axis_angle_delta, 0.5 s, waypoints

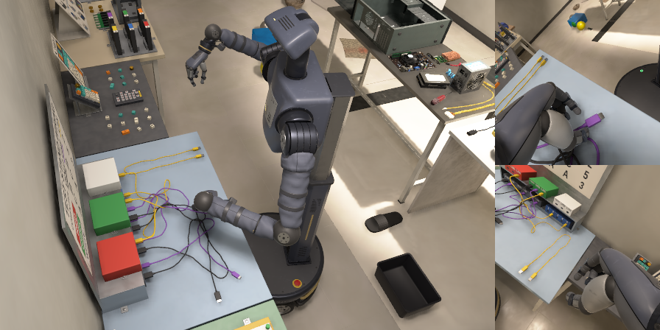R 366 -397 289, -7 18 -98, 90 43 1, 12, tips 15 27 125, 15 66 126, 6 43 74, -10 40 66, -21 39 59. L 332 120 35, -7 1 -100, 11 99 0, 15, tips 15 -25 124, 15 -68 126, 7 -44 74, -10 -41 66, -21 -39 60. Base. Camera 391 1131 1423, -12 -66 -74, -99 12 5

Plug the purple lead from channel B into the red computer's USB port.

right position: 0.0 0.0 0.0; gripper: 1.2; thumb: 0.0 0.0 0.0; index: -0.1 0.0 0.0; middle: 0.0 0.1 0.0; ring: 0.0 0.0 0.0; little: 0.0 0.0 0.0
left position: -0.7 0.3 -2.1; rotation: 0.08 -0.16 0.98 2.0; gripper: 1.5; thumb: 0.0 0.0 0.0; index: 0.0 0.1 0.0; middle: 0.0 0.0 0.0; ring: 0.0 0.0 -0.1; little: 0.0 0.0 0.0
base: 0.0 0.0 0.0
